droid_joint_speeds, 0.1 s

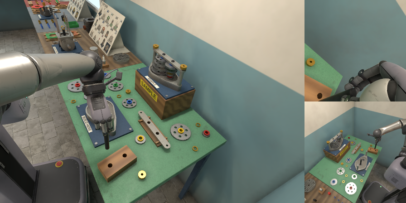R joints 156 40 37 125 107 98 -37, 383 -210 202, -1 0 -100, 7 -100 0, 7, tips 13 28 104, 20 47 106, 5 49 105, -8 36 46. Torso joints 660. Base. Camera 369 -567 636, 30 68 -67, 94 -32 10

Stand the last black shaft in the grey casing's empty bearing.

[0.00, 0.00, 0.00, 0.00, 0.00, 0.00, 0.00, 1.00, 0.000, 0.000, 0.000, 0.000, 0.000, 0.000, 0.000, 0.000, 0.000, 0.000, 0.000, 0.000, 0.000, 0.000, 0.000, 0.00]
